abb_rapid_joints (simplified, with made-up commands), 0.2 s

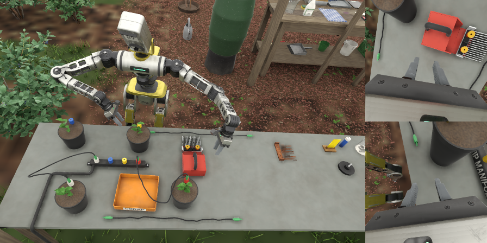R joints 73 60 -94 133 71 -46 -26, 332 -82 88, 15 57 -80, 96 9 25, 44. L joints 67 64 -43 59 82 -93 -88, 512 520 192, 28 -20 -94, -95 -23 -23, 36. Torso joints 419. Base. Camera 1275 323 1295, -65 -1 -76, -12 99 9
T_ROB_R: MoveAbsJ [72.6,60.2,-94.0,133.1,71.2,-45.8,-25.7], v10, fine, tool0;
T_ROB_R: g_MoveTo 44.1;
T_ROB_L: MoveAbsJ [67.2,64.2,-42.8,59.3,82.1,-93.1,-88.0], v10, fine, tool0;
T_ROB_L: g_MoveTo 36.2;
Set_torso [419.0];
Set_base [0.0,0.0,0.0];

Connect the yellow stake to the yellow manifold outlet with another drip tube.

T_ROB_R: MoveAbsJ [70.6,56.9,-95.9,135.1,56.1,-52.5,-15.9], v150, fine, tool0;
T_ROB_R: g_MoveTo 36.4;
T_ROB_L: MoveAbsJ [68.7,63.1,-44.9,56.6,77.8,-93.6,-92.9], v100, fine, tool0;
Set_base [0.1,0.0,0.0];
